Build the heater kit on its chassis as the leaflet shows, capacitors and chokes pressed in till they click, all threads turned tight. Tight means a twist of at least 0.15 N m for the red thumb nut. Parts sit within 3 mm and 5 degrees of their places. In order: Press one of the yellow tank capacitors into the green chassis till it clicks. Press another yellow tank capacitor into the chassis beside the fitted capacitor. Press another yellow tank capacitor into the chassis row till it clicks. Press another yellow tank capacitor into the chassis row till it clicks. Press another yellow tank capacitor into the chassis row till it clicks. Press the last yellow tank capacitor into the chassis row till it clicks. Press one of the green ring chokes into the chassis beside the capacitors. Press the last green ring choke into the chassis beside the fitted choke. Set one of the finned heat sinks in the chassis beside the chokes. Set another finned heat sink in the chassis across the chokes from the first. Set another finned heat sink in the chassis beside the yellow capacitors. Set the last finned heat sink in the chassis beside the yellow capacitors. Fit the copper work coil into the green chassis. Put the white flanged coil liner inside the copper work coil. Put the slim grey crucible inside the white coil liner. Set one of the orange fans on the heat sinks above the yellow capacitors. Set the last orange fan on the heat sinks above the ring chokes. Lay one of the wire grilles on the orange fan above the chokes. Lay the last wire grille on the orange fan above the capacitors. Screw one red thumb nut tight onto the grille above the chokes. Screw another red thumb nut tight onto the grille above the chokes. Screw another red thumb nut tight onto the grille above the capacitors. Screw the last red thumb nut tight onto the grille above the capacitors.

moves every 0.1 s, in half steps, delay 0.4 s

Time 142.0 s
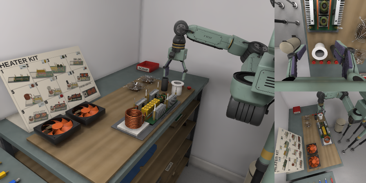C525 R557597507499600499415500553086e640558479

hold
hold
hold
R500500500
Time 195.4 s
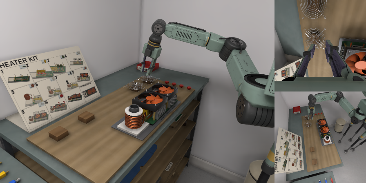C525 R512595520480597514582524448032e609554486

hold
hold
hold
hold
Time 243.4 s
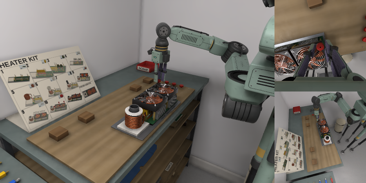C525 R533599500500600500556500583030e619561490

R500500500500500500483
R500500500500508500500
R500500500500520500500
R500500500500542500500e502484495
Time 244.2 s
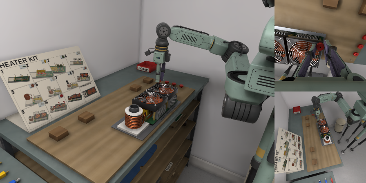C525 R533599500500600500545500589023e620558488

R500500500500624500500e502480490
R500500500500624500500
R500500500500624500500e500508504
R501500502500626500500
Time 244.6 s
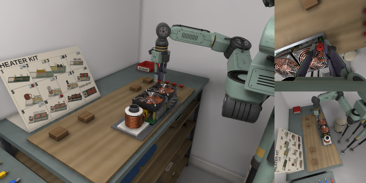C525 R533599500500600500591500541022e621551486

R501500502501624502500e500508504
R501500502501626502500
R501500502501624502500e501506502
R501500502500624500500
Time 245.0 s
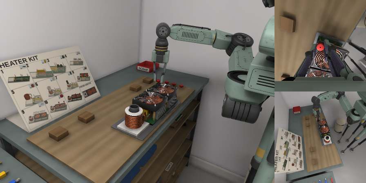C525 R533599500500600500590500457022e621550485

R501500502500622500500e501506502
R501500502501624502500
R501500502500624500500e503504501
R501500502500626500500
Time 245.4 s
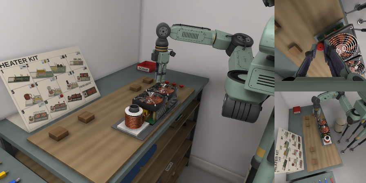C525 R533599500500600500524500403022e621550485

R501500502500624500500e500500500
R501500502502624499500e501496497
R501500502500624500500e501506502
R503500501500626500500e501504502
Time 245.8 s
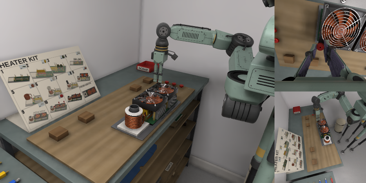C525 R533599500500600500441500420022e621550485

R503500501502622499500e501504502
R503500501502624499500e502500499
R502500499500626500500e502498499
R502500499500626500500
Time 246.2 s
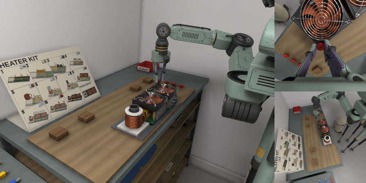C525 R533599500500600500400500494022e621550485

R503500501500620500500
R503500501502578499500
hold
hold
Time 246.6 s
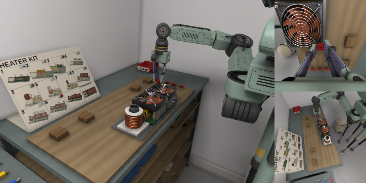C525 R533599500500600500431500572022e621549485

R503500501500504500500
hold
R503500501500502500512
hold
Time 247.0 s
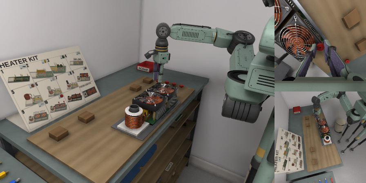C525 R532599500500600501468499595022e621546484

hold
hold
hold
hold
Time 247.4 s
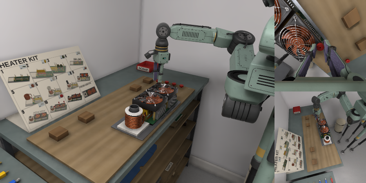C525 R533599500500600501469499595025e621546483

R500482500e496502502
R503466501500498500500e496500500
R510460506500486500500
R520468519500468500500
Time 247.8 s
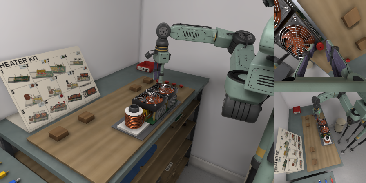C525 R533599500500600501469499595034e621546483

R534482534499444498500
R547496546499424498500e528534507
R553508550500414500500e534542506
R556514551500412500500e534546506
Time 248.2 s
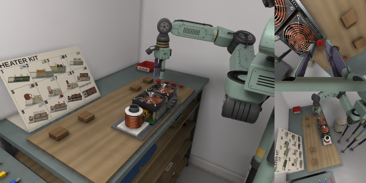C525 R535592501500600501460499592034e622547483

R557520553500410500500e531538500
R555522553500410500500e532522493
R557524553502410499500e531504487
R557526553502412499500e529512491
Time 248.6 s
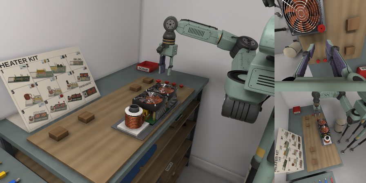C525 R545592511500600500417500555034e628555485

R555530553502412499500e527504487
R554536552500412500500e524510490
R553538550502412499500e523520493
R553542550502412499500
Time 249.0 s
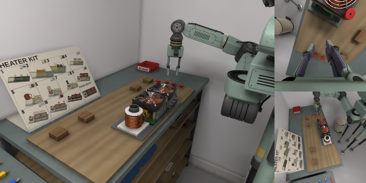C525 R557597522500600500400500495034e635559483

R546544544502424499500
R540544536500436500500
R525540524500458500500
R513532514502476499500e506514499
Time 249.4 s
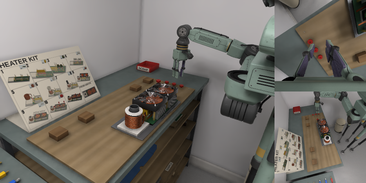C525 R568605533500600500421500438034e640563482

R505518506502490499500
hold
hold
hold
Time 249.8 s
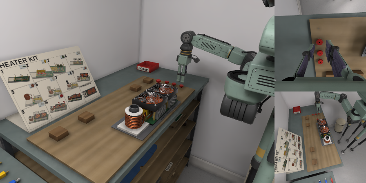C525 R573613538500600500446500416034e642570482

R499514498
R501528497
R501536497
R500532500
R500520500
